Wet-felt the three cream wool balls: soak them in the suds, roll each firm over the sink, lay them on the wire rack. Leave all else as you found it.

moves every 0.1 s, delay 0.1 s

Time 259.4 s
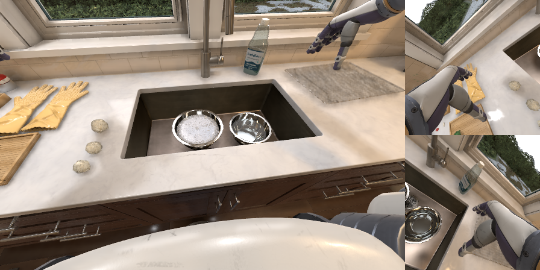C552 R595545363500600500486500599096t515488623i521606624m504606625r487607622l472604602e632544280 L384533320500600500515500401096t515512623i521394624m504394625r487393622l472396602e360537238 E492552

hold
R500499500 L500499500
R500495500e500495500 L500495500e500495500
R500490500e500490500 L500490500e500490500
R500485500e500484500 L500485500e500485500
R500481500e500481500 L500481500e500481500
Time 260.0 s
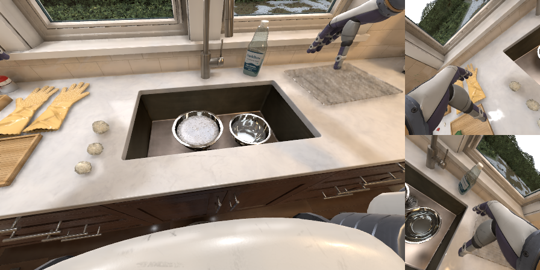C552 R595545363500600500486500599096t515488623i521606624m504606625r487607622l472604602e632545280 L384533320500600500515500401096t515512623i521394624m504394625r487393622l472396602e360537238 E492552

R500476500e499478501 L500476500e500477501
R500473500e499476502 L500472500e501475502
R500475500e499478502 L500475500e501477502
R500479500e500480501 L500480500e500480501
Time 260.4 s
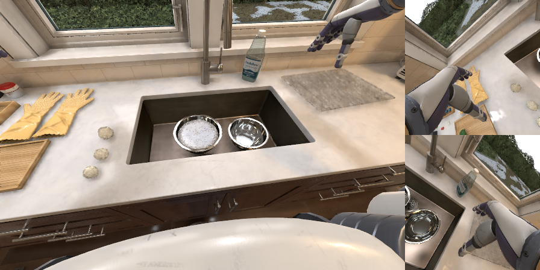C552 R595544363500600500485500599096t515488623i521606624m504606625r487607622l472604602e631545280 L384531320500600500515500401096t515512623i521394624m504394625r487393622l472396602e361537238 E492552

R500478500e500479500 L500479500e500479500
R500479500e500479500 L500479500e500479500
R500480500e500480500 L500479500e500480500
R500481500e500480499 L500481500e500480500
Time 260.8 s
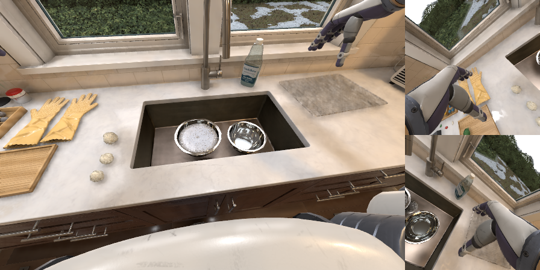C552 R595543363500600500486500599096t515488623i521606624m504606625r487607622l472604602e631544281 L384531320500600500515500401096t515512623i521394624m504394625r487393622l472396602e361537239 E492552

R500482500e501481499 L500482500e500481499
R500481500e500481499 L500482500e499482499
R500479500e500479500 L500479500e500479500
R500478500e500478500 L500478500e500478500
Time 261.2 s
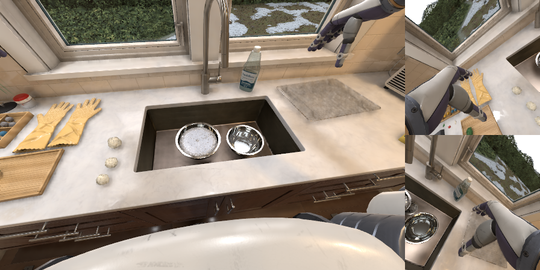C552 R595544363500600500485500599096t515488623i521606624m504606625r487607622l472604602e631545280 L384532320500600500515500401096t515512623i521394624m504394625r487393622l472396602e361537239 E492552

R500479500e500479500 L500479500e500479500
R500480500e500480500 L500480500e500480500
R500481500e500480500 L500480500e500480500
R500481500e500480500 L500480500e500480500
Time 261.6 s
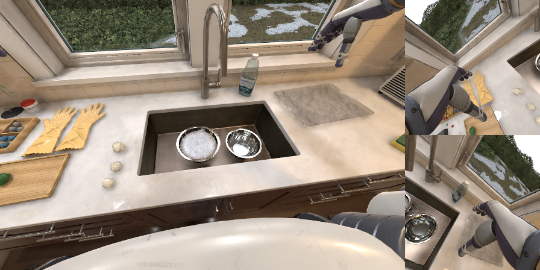C552 R595543363500600500486500599096t515488623i521606624m504606625r487607622l472604602e631545281 L384531320500600500515500401096t515512623i521394624m504394625r487393622l472396602e361537239 E492552

R500479500e500479500 L500479500e500479500
R500479500e500479500 L500479500e500479500
R500479500e500479500 L500479500e500479500
R500479500e500479500 L500480500e500479500
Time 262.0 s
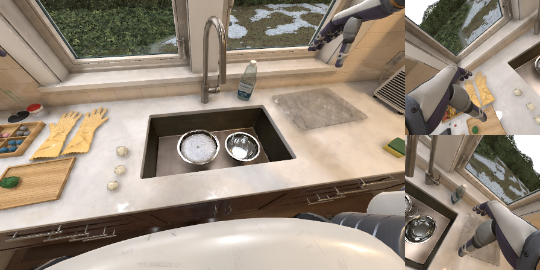C552 R595544363500600500486500599096t515488623i521606624m504606625r487607622l472604602e631545281 L384531320500600500515500401096t515512623i521394624m504394625r487393622l472396602e361537239 E492552

R500479500e500479500 L500479500e500479500
R500480500e500479500 L500480500e500479499
R500480500e500480500 L500479500e500479500
R500480500e500480500 L500480500e500480500
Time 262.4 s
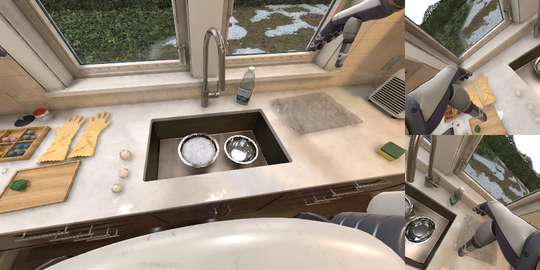C552 R595544363500600500485500599096t515488623i521606624m504606625r487607622l472604602e631545281 L384531320500600500515500401096t515512623i521394624m504394625r487393622l472396602e361537239 E492552

R500479500e500480500 L500480500e500480500
R500482500e501481499 L500482500e500481499
R500486500e502482497 L500486500e499483497
R500492500e502487497 L500492500e499488497
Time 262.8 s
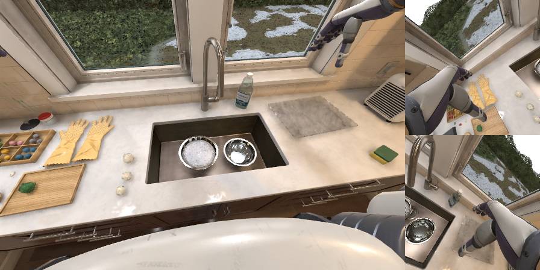C552 R595544363500600500485500599096t515488623i521606624m504606625r487607622l472604602e631545280 L384532320500600500515500401096t515512623i521394624m504394625r487393622l472396602e361537238 E492552

R500496500 L500496500
L500499500
hold
hold
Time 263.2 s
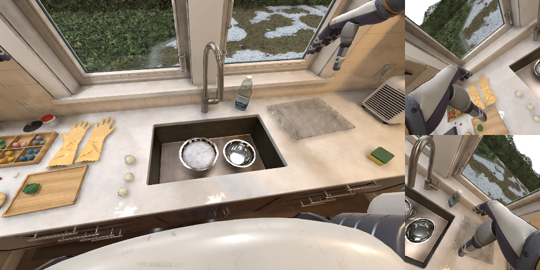C552 R595546363500600500486500599096t515488623i521606624m504606625r487607622l472604602e632544280 L384533320500600500515500401096t515512623i521394624m504394625r487393622l472396602e360537238 E492552

hold
hold
hold
Re499503503
hold
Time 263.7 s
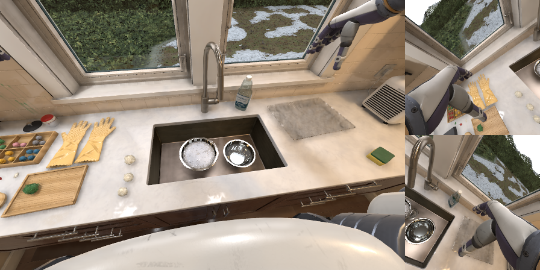C552 R595545363500600500486500599096t515488623i521606624m504606625r487607622l472604602e632544280 L384533320500600500515500401096t515512623i521394624m504394625r487393622l472396602e360537238 E492552

R498501500e499506503 L500502500t500494501i500506501m500507500r500507500l500505503
R492502499500498500500e498505505 L502508498t500489501i500512501m500512500r500512500l500509505
R481505497500495500500 L505517496t500487501i500514501m500512500r500512500l500509504
R464509496500491500500 L509533494t500487500i500511500m500512500r500512500l501510504
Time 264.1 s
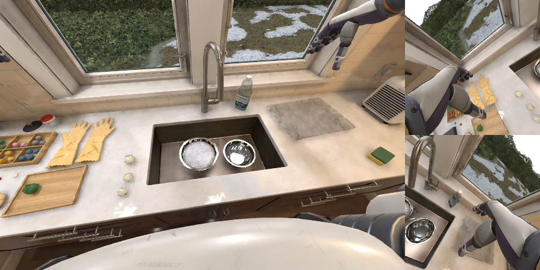C552 R594546362500600500485500599096t515488623i521606624m504606625r487607622l472604602e631546281 L384534320500600500515500401090t515506624i521401626m504401625r488400622l472400605e360537237 E492552

R449514494500487500500 L513547492t500498500i500501500m500501500r500506500l501505502
R438517494500484500500 L515557491t500493500i500503500m500502500r500507500l500506502
R434519494500483500500 L517562490t500498500i500500499r500504500
R434519494500484500500 L518563490t500493500i500503500m500503500
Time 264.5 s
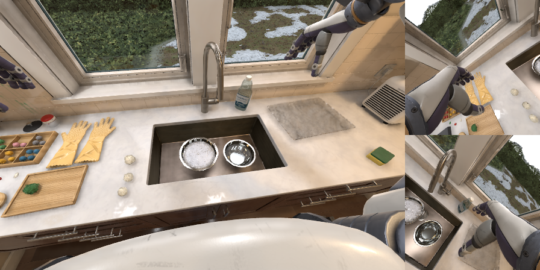C552 R576551361500600500469500595096t515488623i521606624m504606625r487607622l472604602e629548286 L389551317500600500515500401072t515496624i521410626m504408625r488411622l473410609e359544229 E492552

R435519493500484501500 L518561490t500498500i500503500m500505500
R435519493500484501500e480502527 L517559490t500499500i500502500m500501500
R435519493499484502500 L515553491t500495500i500504500m500501500
R436517492496487508500 L511539494t499500500i500501500
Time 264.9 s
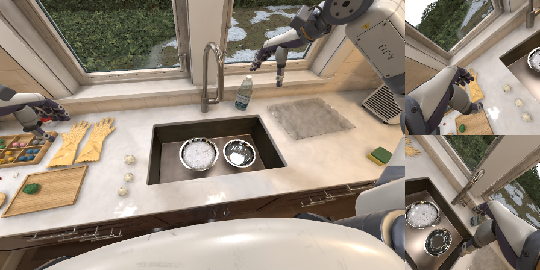C552 R549559358500600500448500585096t515488623i521606624m504606625r487607622l472604602e622550296 L396576313500600500515500401063t515491624i521414625m504412625r488414622l472413609e359549219 E492552

R438517489492491516500 L507524496t500496500i500503500m500503500
R447515487488497526500 L504511498t500503500i500499500
R456513485484503532500 Lt500502500i500499500
R466510484481507536500
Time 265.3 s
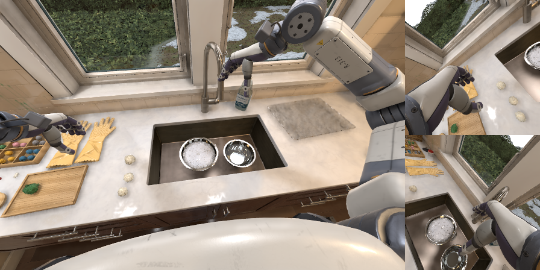C552 R524565353481598490437496578096t515488623i521606624m504606625r487607622l472604602e615555304 L400588311500600500515500401059t515489625i521416625m504414625r488414622l472413609e360550216 E492552

R472508484480509537500
R476508485480510536500
R475509485479510536500
R474510484479510536500e508527480
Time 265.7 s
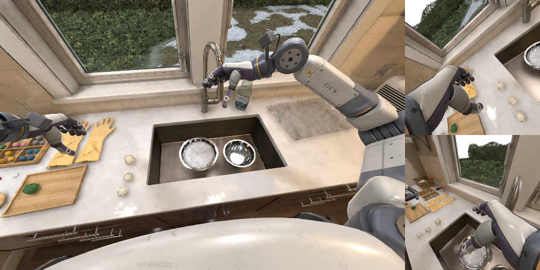C552 R509568346436572472450490586096t515488623i521606624m504606625r487607622l472604602e618566298 L400588311500600500515500401061t515491625i521415625m504415625r488414622l472413609e359551216 E492552

R472512484478509536500e503528484
R470512484477508535500
R467514485475507533500
R466513487475505529500
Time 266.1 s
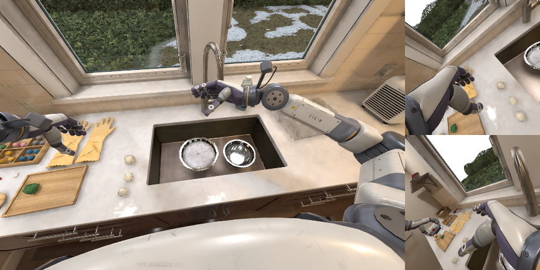C552 R497571340409523467465497594096t515488623i521606624m504606625r487607622l472604602e619578292 L400588311500600500515500401061t515491625i521415625m504415625r488414622l472413609e359551217 E492552

R466513488475502526500e475539503
R464514488474500525500e462559495
R459517488471498525500e450571486
R456518489468496526500e444564485 L500500500
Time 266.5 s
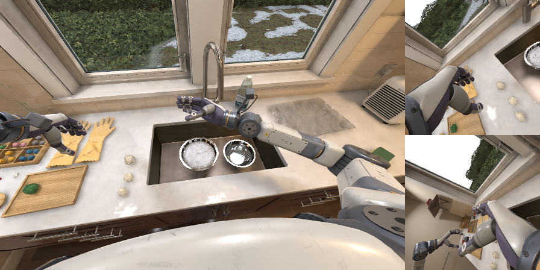C552 R483574334407476470466517592096t515488623i521606624m504606625r487607622l472604602e609595292 L400588311500600500515500401061t515491625i521415625m504415625r488414622l472413609e359550216 E492552

R453518489467495526500e447545493
R452519488467495526500e449531500
R452519487467495525500
R453518487467495525500
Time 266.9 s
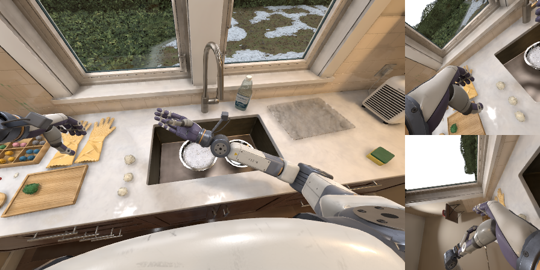C552 R465580330426435486450540577096t515488623i521606624m504606625r487607622l472604602e588615289 L400588311500600500515500401061t515491625i521415625m504415625r488414622l472413609e359550217 E492552

R452517486468494525500
R458514487472495522500
R467511490478496517500
R482506495487498510500
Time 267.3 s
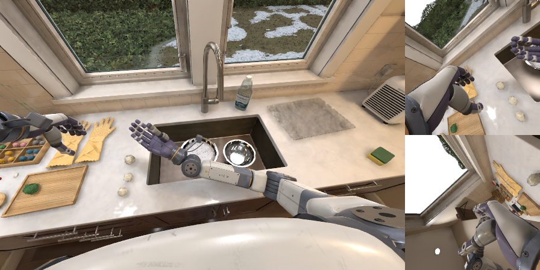C552 R448585326452413514429548552096t515488623i521606624m504606625r487607622l472604602e566624286 L400588311500600500515500401061t515491625i521415625m504415625r488414622l472413609e359550217 E492552

R493502498494499504500
hold
hold
hold
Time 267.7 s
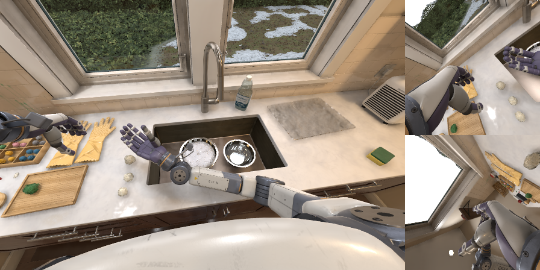C552 R443587325460412524424547545096t515488623i521606624m504606625r487607622l472604602e559626284 L400588311500600500515500401061t515491625i521415625m504415625r488414622l472413609e359551217 E492552

L499500500 B500499500
B500495499
B500486497
B500476495
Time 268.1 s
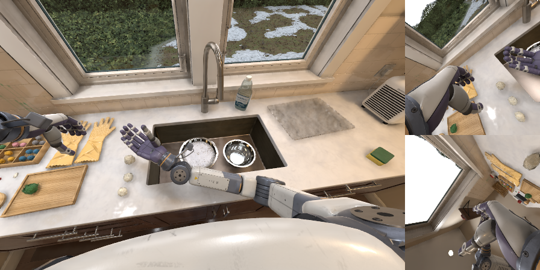C552 R444587325459412524424547545096t515488623i521606624m504606625r487607622l472604602e561626284 L400588311500600500515500401061t515491625i521415625m504415625r488414622l472413609e361551217 E492552

B500466493
B500458491
B500450490
B500445489
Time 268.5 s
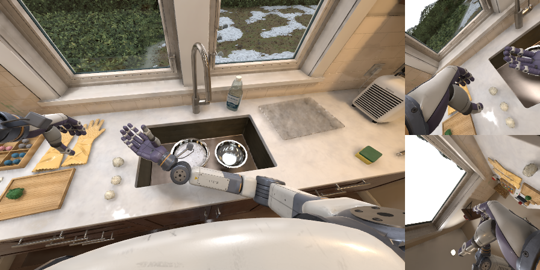C552 R444587325459412524424547545096t515488623i521606624m504606625r487607622l472604602e560626284 L400588311500600500515500401061t515491625i521415625m504415625r488414622l472413609e360551217 E492552

B501440488
B502435487
B502432486
B503432486
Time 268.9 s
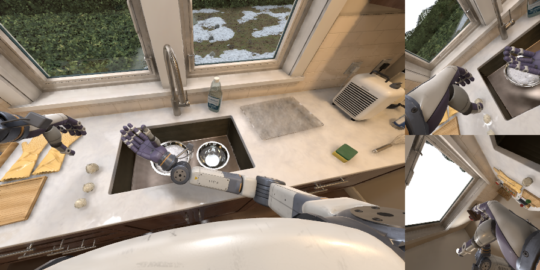C552 R444587325459412524424547545096t515488623i521606624m504606625r487607622l472604602e560626284 L400588311500600500515500401061t515491625i521415625m504415625r488414622l472413609e360551217 E492552

B504432486
B505434487
B505437487
B505441488
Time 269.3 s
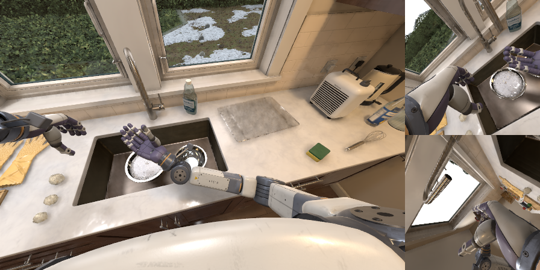C552 R443587325460412524424547545096t515488623i521606624m504606625r487607622l472604602e559626284 L399588311500600500515500401061t515491625i521415625m504415625r488414622l472413609e359551217 E492552

B505446489
B505453490
B505460491
B504468493
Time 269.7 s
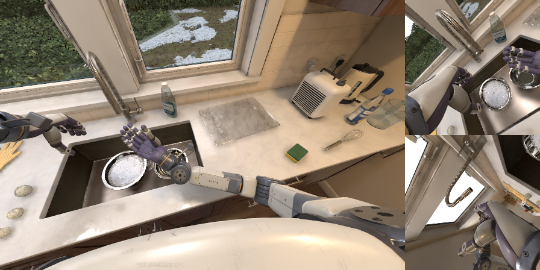C552 R443587325460412524424547545096t515488623i521606624m504606625r487607622l472604602e558626284 L399587311500600500515500401061t515491625i521415625m504415625r488414622l472413609e358550217 E492552

B503477496
B502487498
hold
hold
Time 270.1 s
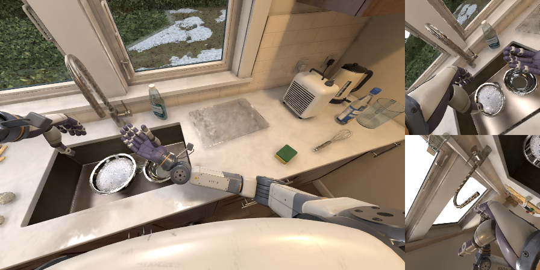C552 R443587325460412524424547545096t515488623i521606624m504606625r487607622l472604602e558626284 L399587311500600500515500401061t515491625i521415625m504415625r488414622l472413609e358550216 E492552

hold
hold
hold
hold
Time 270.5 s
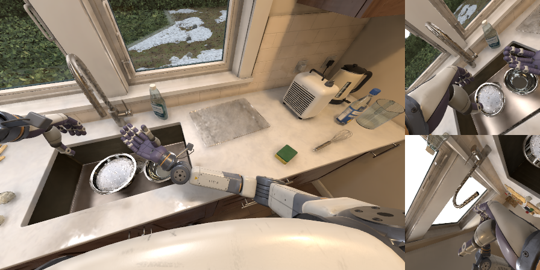C552 R444587325459412524424547545096t515488623i521606624m504606625r487607622l472604602e560626284 L400588311500600500515500401061t515491625i521415625m504415625r488414622l472413609e360551217 E492552

E512498
E539495
E572491
E596488
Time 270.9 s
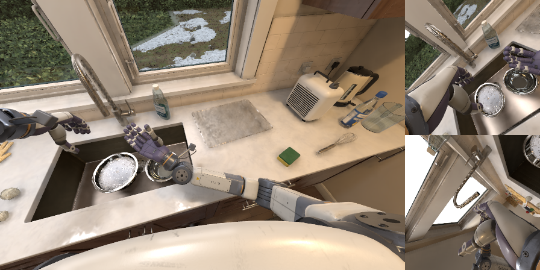C552 R448587328461412526427547549096t515488623i521606624m504606625r487607622l472604602e562626281 L404588316500600500510500400061t515491625i521415625m504415625r488414622l472413609e359551223 E494551

E600487
E582490
E551494
hold
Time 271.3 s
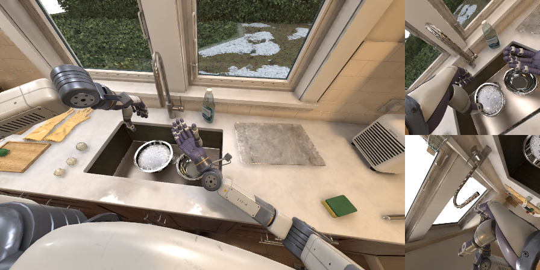C549 R490588340474412539451547573096t515488623i521606624m504606625r487607622l472604602e577627252 L444589346500600500470500404061t515491625i521415625m504415625r488414622l472413609e367552278 E517549

hold
hold
hold
hold
hold
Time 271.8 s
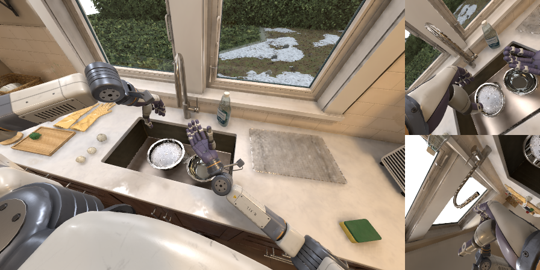C549 R499588340477412541458547577096t515488623i521606624m504606625r487607622l472604602e578627246 L454589350500600500462500407061t515491625i521415625m504415625r488414622l472413609e372552289 E522548

Rt501501500i500501500
Rt524515503i501509496m500505499r500501500
Rt552545494i503520490m500517497r499510496l499503498
Rt557573475i505535476m500530490r497521491l496505496
Rt528587457i505531475m500537481r496525487l491512490
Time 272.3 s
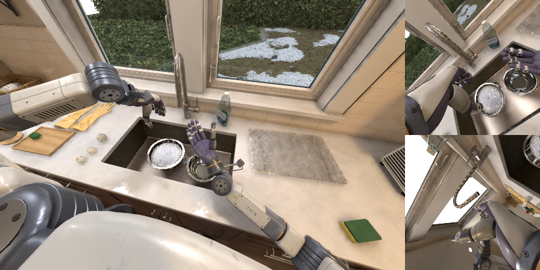C549 R499588340477412541458547577081t567529617i524626614m504625622r486618618l471606601e578627246 L454589350500600500462500407061t515491625i521415625m504415625r488414622l472413609e372552289 E522548

Rt493572458i503517484m500527482r496525482l489518483
Rt480542475
Rt483518490i500501498m501506494r499510490l496508491
Rt491506498l499503496
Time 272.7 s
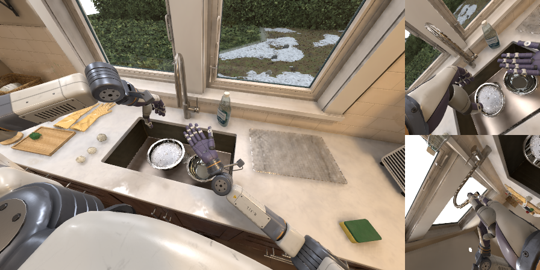C549 R499588340477412541458547577033t563599577i527643598m504651604r483642601l461621588e578627246 L454589350500600500462500407061t515491625i521415625m504415625r488414622l472413609e372552289 E522548

R500502501t494503499l499502497 L498501500i500501500r500504500l500503500
R502508504 L492503500500498500500t500495500i500503500m500502500
R503514508t498501499 L481508499500496500500t501500500i500501500m500501500
R505520511t500501499 L466514498500494500500t500496500i500502500m500502500
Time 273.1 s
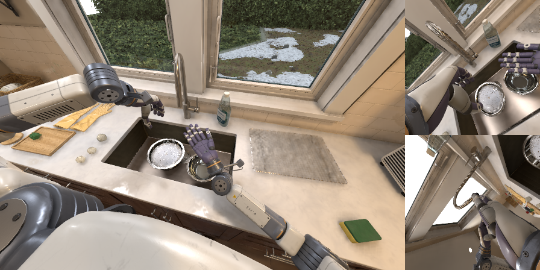C549 R500590341477412541458547577030t555603575i527643597m505654602r482645598l460621588e579627246 L452590350500600500464500407058t515489625i521416625m504416625r488417622l472416609e371552288 E522548

R506524513 L453519497500492500500t500500499i500501500m500501500
R506526514 L443523497500489500500t500495500i500503500
R505524514e501495508 L439524496500488500500t500499500i500501500e490504447
R505521512e499495510 L437525496500488500500t500501500i500501500m500502500e494504449
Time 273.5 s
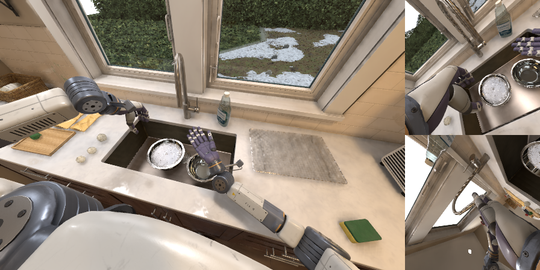C549 R502600346477412541458547577030t556604574i527643597m505654602r482645598l460621588e581624251 L434598349500600500476500403054t515486624i521418625m504417625r488418622l472416609e366553272 E522548

R504517510 L438525497500489500500t500502500e497503454
R502509505 L438525497500488500500e499501459
L438525497500488500500e501501466
R500500500 L438525496501488501500
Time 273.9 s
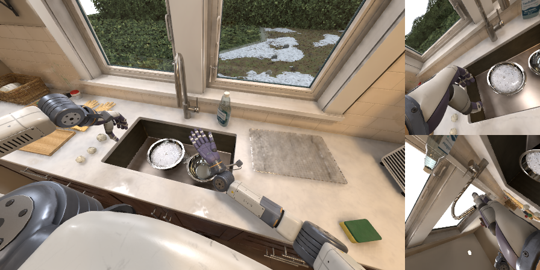C549 R503605349477412541458547577030t556604574i527643597m505654602r482645598l460621588e581622254 L408608348501600499492500400054t515488624i521419625m504418625r488418622l472416609e365554253 E522548

L439525496501489501500
L438525496500488501500e502499482
L438525497500488500500e502502488
L438525497500488500500e501503493
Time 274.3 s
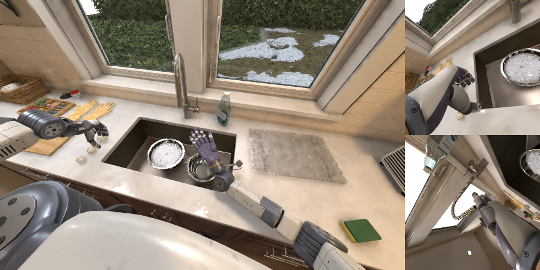C549 R503605349477412541458547577030t556604574i527643597m505654602r482645598l460621588e580622254 L384618346500600500508500400054t515488624i521419625m504418625r488418622l472416609e365554244 E522548

L439525497500489500500e501503497
L439525497500489500500e500506501
L439524497500488501500
L442524497500489501500
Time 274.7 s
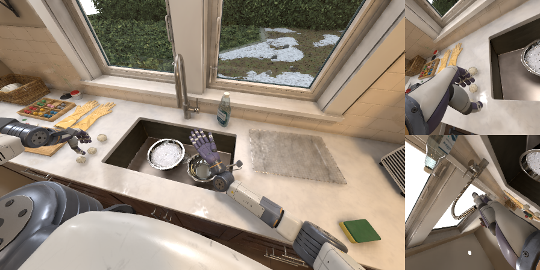C549 R504605349477412541458547577030t556604574i527643597m505654602r482645598l460621588e580622254 L359628345501600500523500403054t515488624i521419625m504418625r488418622l472416609e366556242 E522548

L450520498500490501500
L464514498501493501500
L478508499501496501500
L490504499500498500500
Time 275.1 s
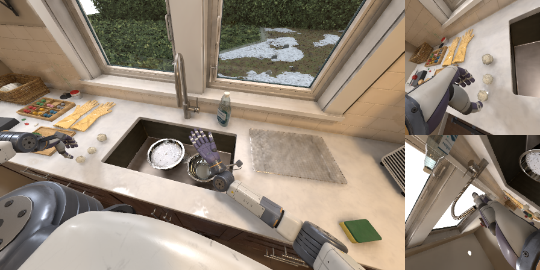C549 R504605349477412541458547577030t556604574i527643597m505654602r482645598l460621588e581622254 L341635344500600500535500406054t515488624i521419625m504418625r488418622l472416609e365557246 E522548

hold
hold
hold
hold
R499500500
